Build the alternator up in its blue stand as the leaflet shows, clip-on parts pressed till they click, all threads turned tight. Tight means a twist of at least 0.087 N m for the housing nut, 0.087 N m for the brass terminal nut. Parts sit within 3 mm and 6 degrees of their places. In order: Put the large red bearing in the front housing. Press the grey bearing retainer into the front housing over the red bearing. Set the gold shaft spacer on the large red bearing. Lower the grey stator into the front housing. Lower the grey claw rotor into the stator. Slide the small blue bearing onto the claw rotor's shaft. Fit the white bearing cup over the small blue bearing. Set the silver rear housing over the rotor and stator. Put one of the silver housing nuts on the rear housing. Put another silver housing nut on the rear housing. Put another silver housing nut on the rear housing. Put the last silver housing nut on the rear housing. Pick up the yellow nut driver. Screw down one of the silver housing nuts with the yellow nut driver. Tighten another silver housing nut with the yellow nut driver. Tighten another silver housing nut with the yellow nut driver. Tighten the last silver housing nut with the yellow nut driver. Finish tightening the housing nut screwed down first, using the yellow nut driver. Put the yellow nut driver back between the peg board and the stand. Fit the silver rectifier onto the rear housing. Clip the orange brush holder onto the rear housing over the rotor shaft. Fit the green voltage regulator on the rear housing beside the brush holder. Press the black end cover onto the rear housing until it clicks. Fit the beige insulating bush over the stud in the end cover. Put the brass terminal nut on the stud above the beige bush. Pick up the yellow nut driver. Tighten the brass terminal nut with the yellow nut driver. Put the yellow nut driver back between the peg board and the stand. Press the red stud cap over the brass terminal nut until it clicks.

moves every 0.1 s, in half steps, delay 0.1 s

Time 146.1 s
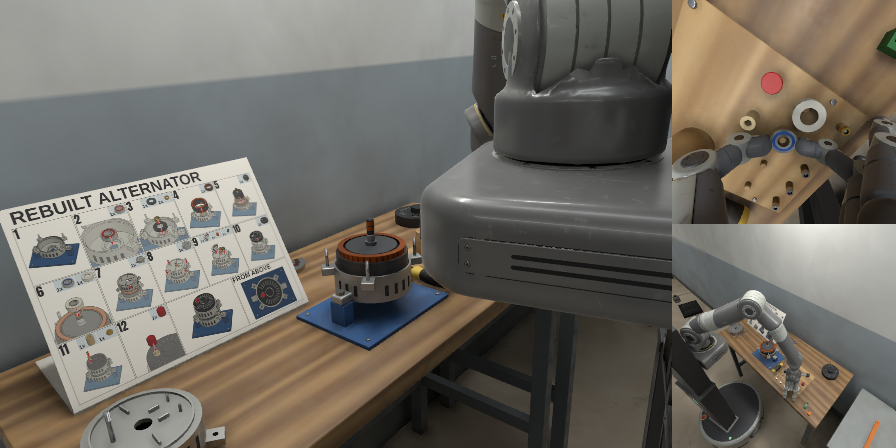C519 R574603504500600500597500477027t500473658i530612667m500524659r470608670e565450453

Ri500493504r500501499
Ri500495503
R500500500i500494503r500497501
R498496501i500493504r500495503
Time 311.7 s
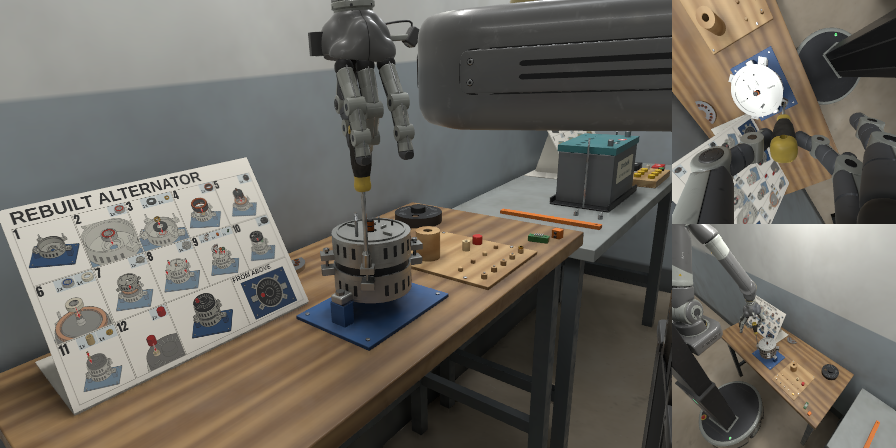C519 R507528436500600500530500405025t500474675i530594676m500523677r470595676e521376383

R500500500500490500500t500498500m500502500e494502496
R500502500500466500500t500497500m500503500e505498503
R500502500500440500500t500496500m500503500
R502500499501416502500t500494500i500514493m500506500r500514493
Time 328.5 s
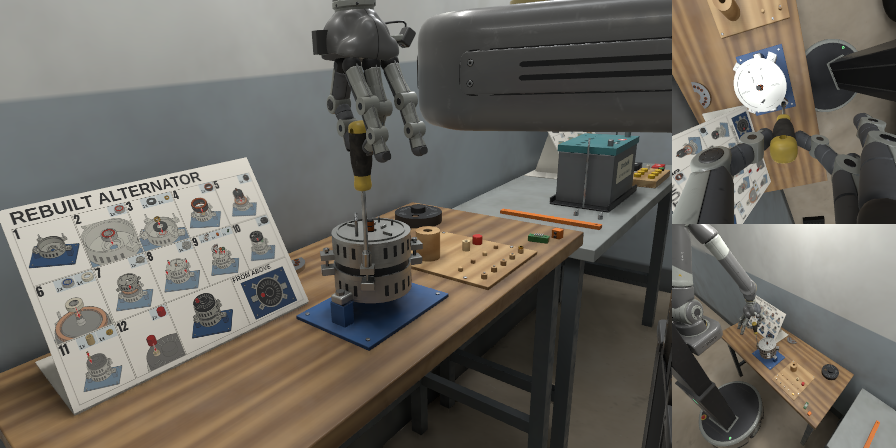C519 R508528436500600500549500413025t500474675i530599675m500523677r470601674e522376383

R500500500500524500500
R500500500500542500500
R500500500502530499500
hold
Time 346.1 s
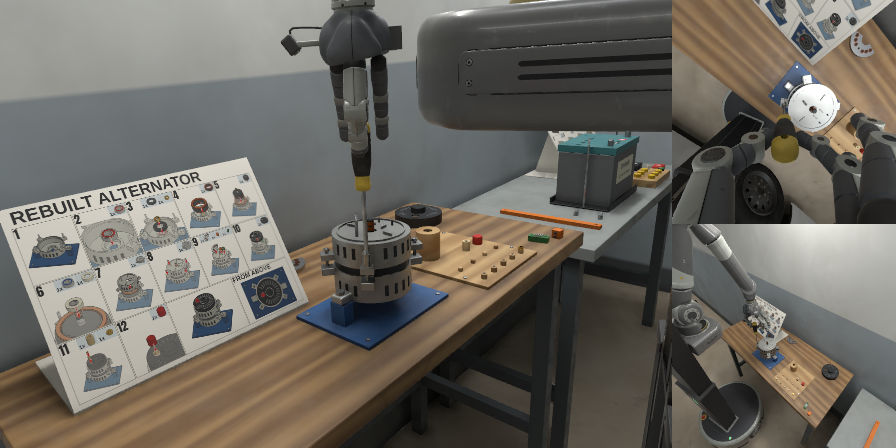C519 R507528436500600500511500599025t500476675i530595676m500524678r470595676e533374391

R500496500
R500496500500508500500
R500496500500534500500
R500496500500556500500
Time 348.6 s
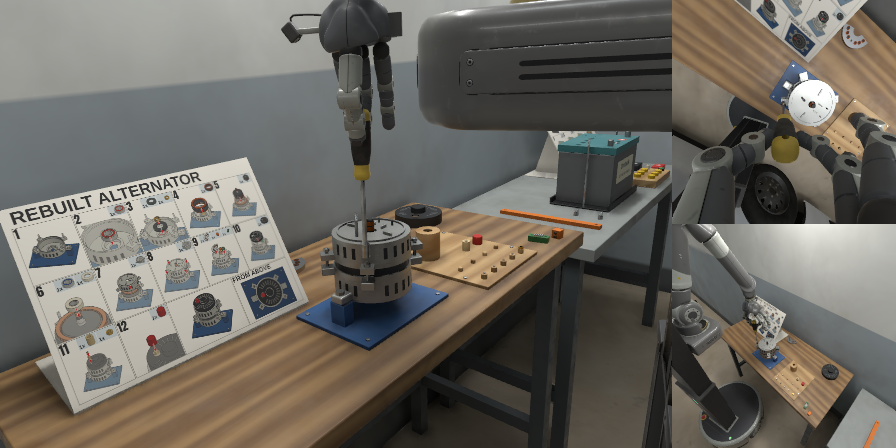C519 R507521436500600500520500598025t500476675i530595676m500524678r470595676e537372386

R492458509500466500500
R487468513499448498500
R481478519499430498500
R478488524500416500500
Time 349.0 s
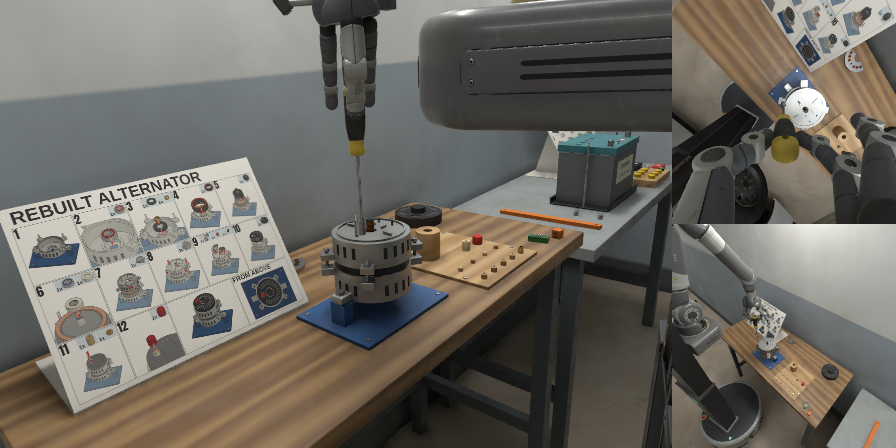C519 R505514438500600501489499599025t500476675i530595676m500524678r470595676e541371383

R479494526500408500500
R478496524500406500500
R476496524500406500500
R476494524500404500500
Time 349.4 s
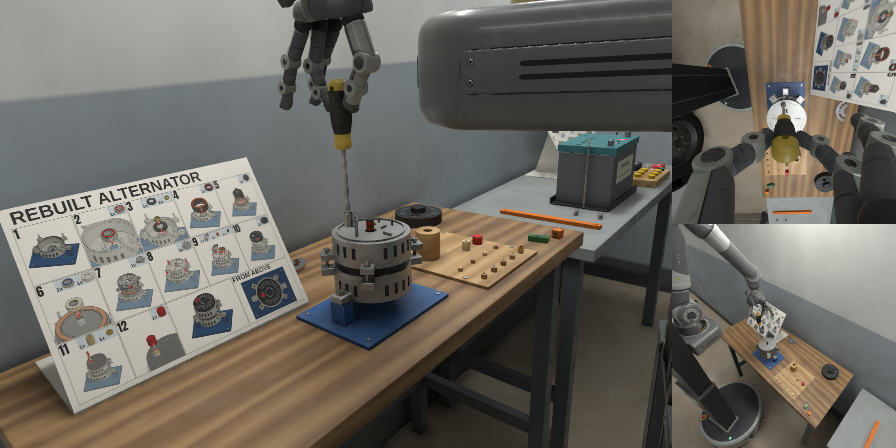C519 R500513443500600500426500568025t500476675i530595676m500524678r470595676e539372386

R476494524500404500500
R478496524500406500500
R478498524501410502500
R480502523501416502500
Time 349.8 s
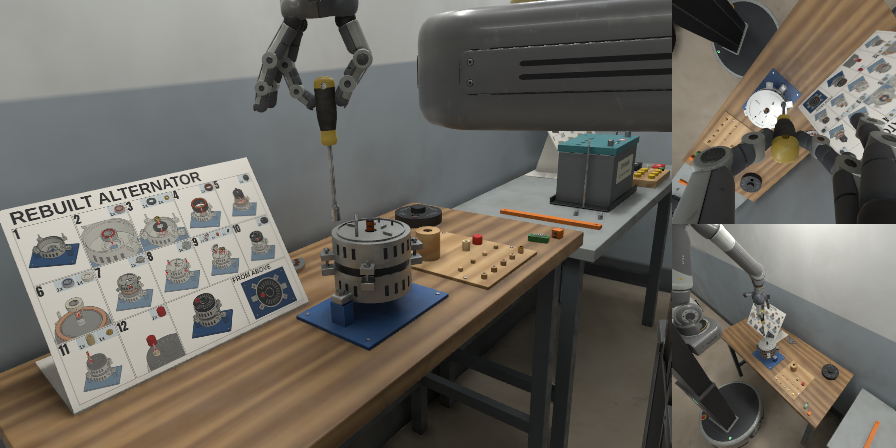C519 R495512449500600500400500500025t500476675i530595676m500524678r470595676e536373391

R483508520500430500500
R488516514500446500500
R492520507500466500500
R495520504501484502500
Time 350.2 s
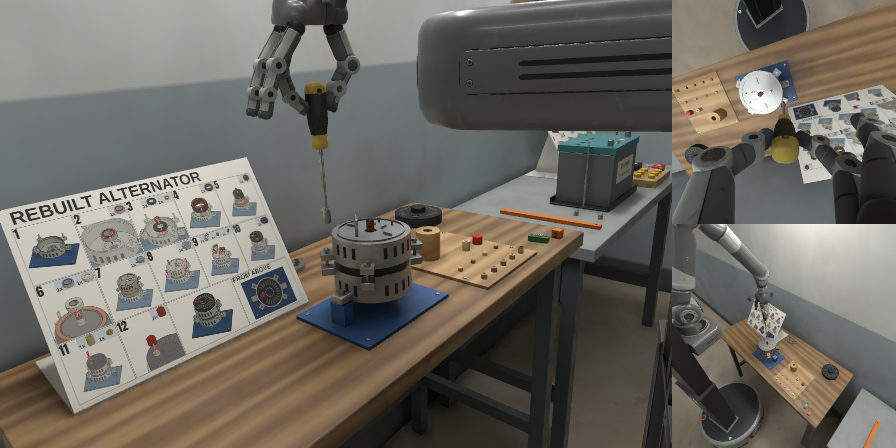C519 R491514453500600499412500452025t500476675i530595676m500524678r470595676e534375396

R498514501501494502500
R500508500
R500502500
hold
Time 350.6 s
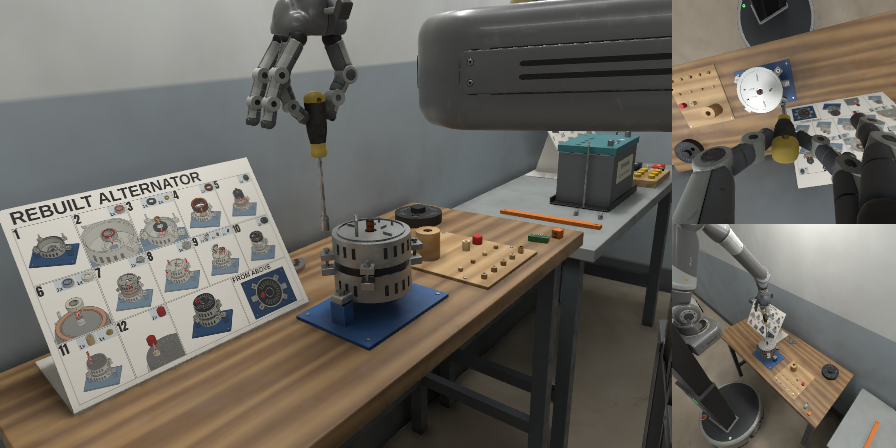C519 R491517453499600499414499448025t500476675i530595676m500524678r470595676e532377399

hold
R502500499500498500500
R500500500
hold
R500498500
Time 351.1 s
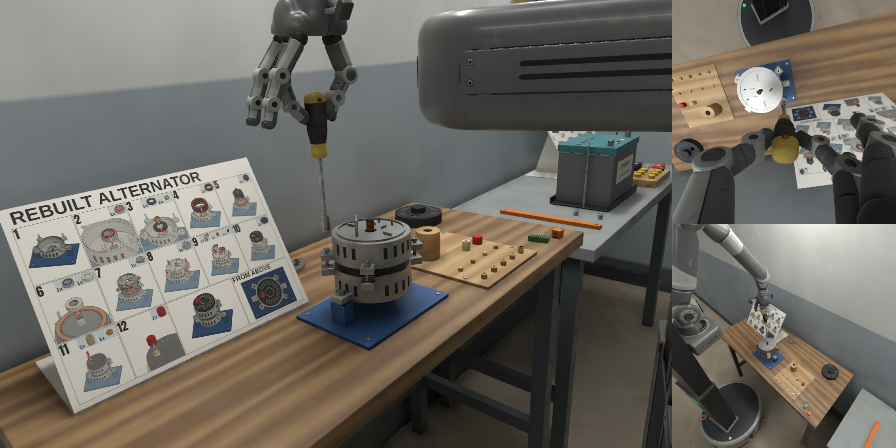C519 R491517453499600499415499448025t500476675i530595676m500524678r470595676e532377399

hold
R497500499501500497500
R481510487506494492500
R465520476512488486500
R456526468517490480500
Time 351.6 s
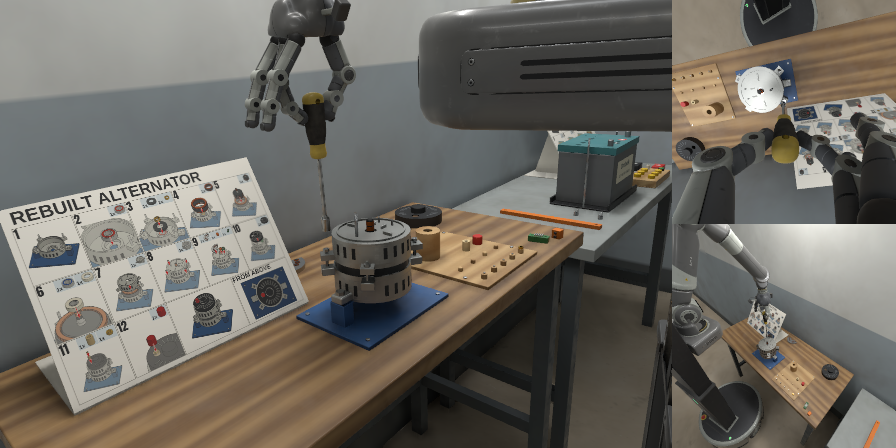C519 R489519451503600503417504445025t500476675i530595676m500524678r470595676e528377398

R458530467516496478500
R466528473515500480500
R475524481512500486500
R484518488508500491500
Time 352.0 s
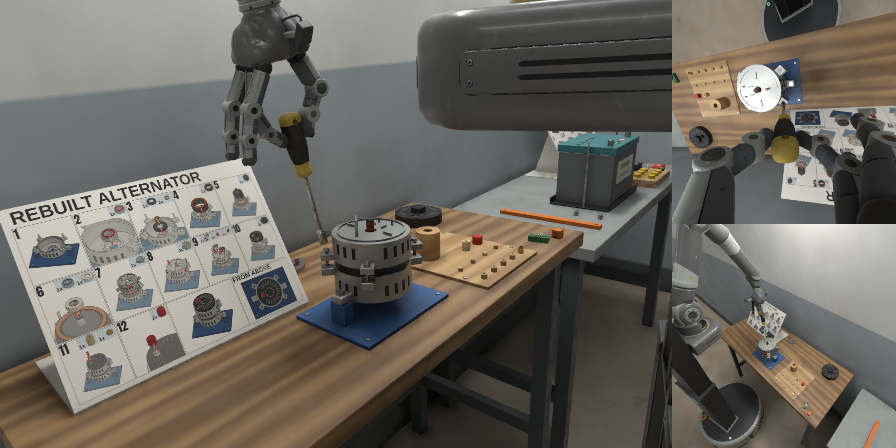C519 R481525446517598513420521444025t500476675i530595676m500524678r470595676e517381395

R497512497
R504504501
R508500504
R506498504
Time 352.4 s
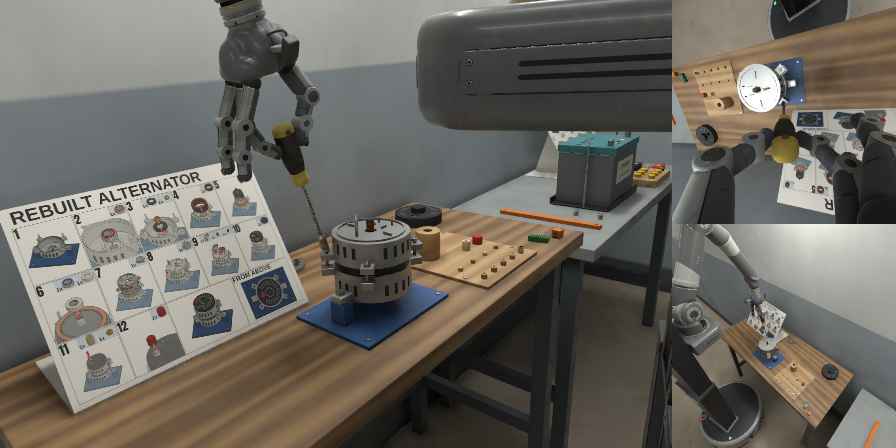C519 R479528444521596516421526445025t500476675i530595676m500524678r470595676e512383395

R508498506498500501500
R516496512496500506500
R525494517492500513500
R533494523488500516500
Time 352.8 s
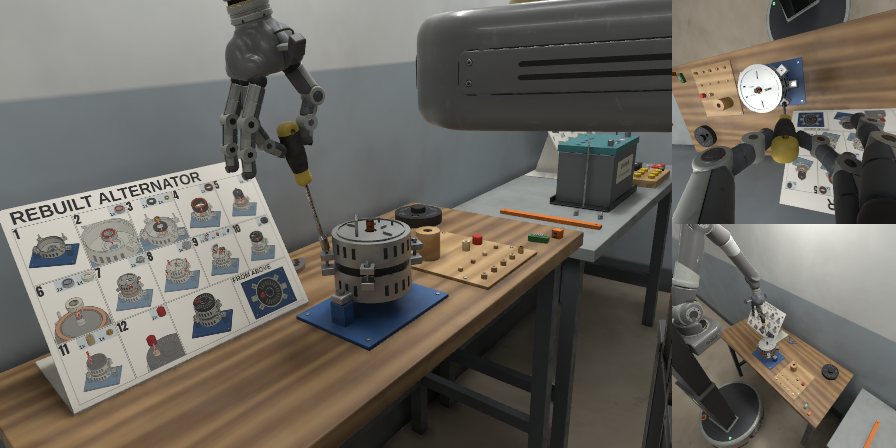C519 R481527446519597514421524444025t500476675i530595676m500524678r470595676e515382396

R536496528485500518500
R534496527485500520500
R531498524488500516500
R522500516492500513500
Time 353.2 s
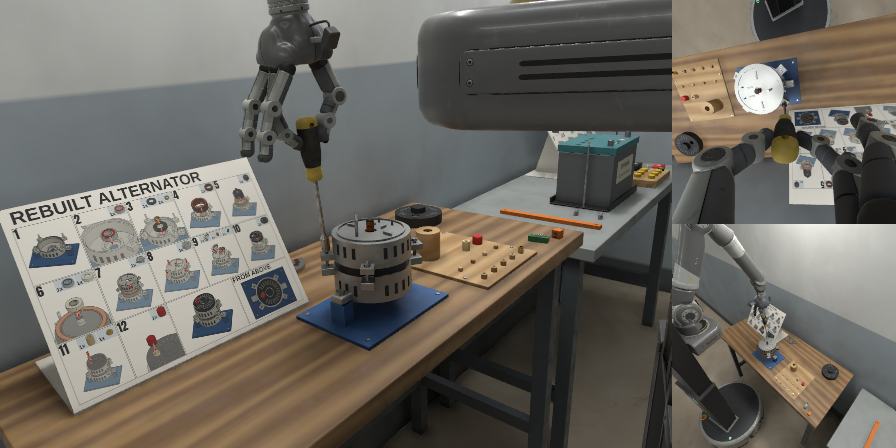C519 R488526451505600504418506442025t500476675i530595676m500524678r470595676e526380402

R511500507494500508500
R503500503
hold
hold
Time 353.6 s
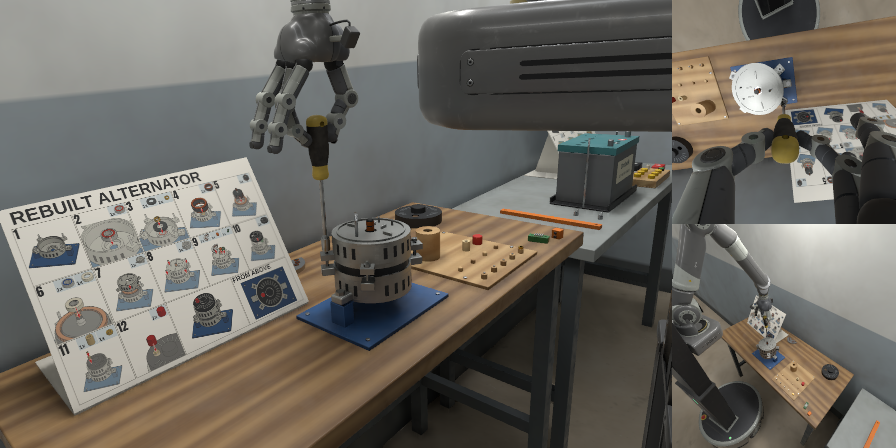C519 R491527453498600499418498442025t500476675i530595676m500524678r470595676e530380406

hold
R500504500501500497500
R497510499501504497500
R495508497501530497500
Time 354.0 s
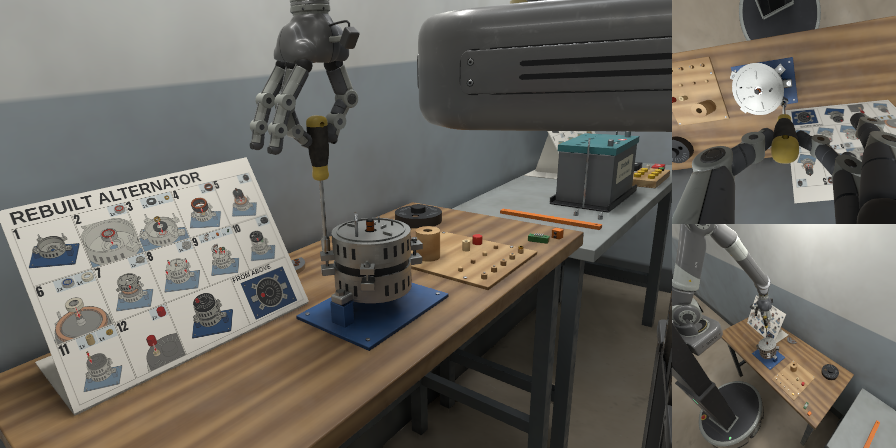C519 R491527453499600500418499443025t500476675i530595676m500524678r470595676e529380406

R497502499501558497500
R500500500500582500500
R502500499500596500500
R502500499500602500500
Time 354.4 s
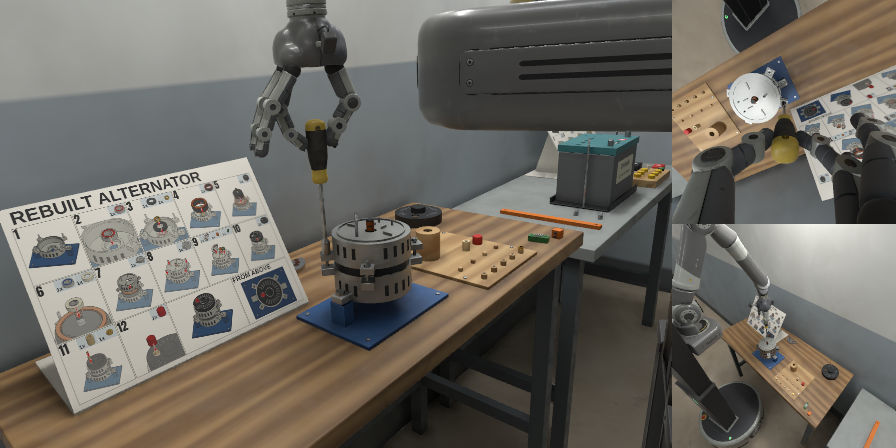C519 R490528453500600500402500480025t500476675i530595676m500524678r470595676e526380404

R500500500500604500500
R500500500499604498500
R500500500499604498500
R500500500500602500500
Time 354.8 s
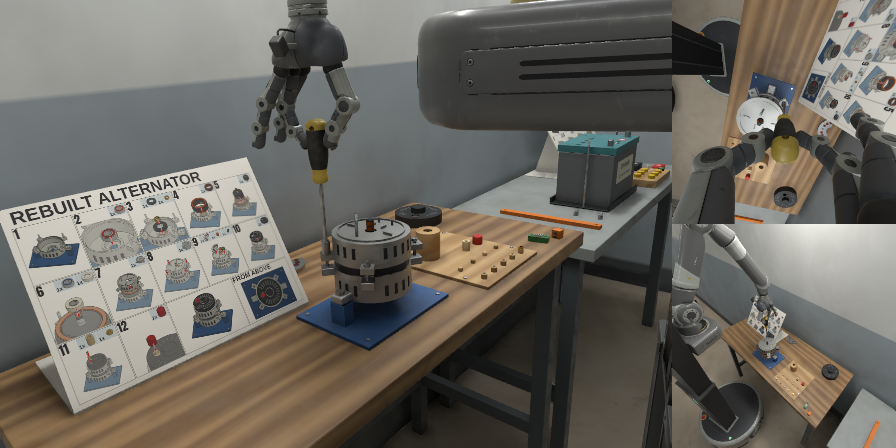C519 R491528453500600500418500557025t500476675i530595676m500524678r470595676e521381401

R499500498500602500500
R499500498500604500500
R500500500502604499500
R500500500500602500500
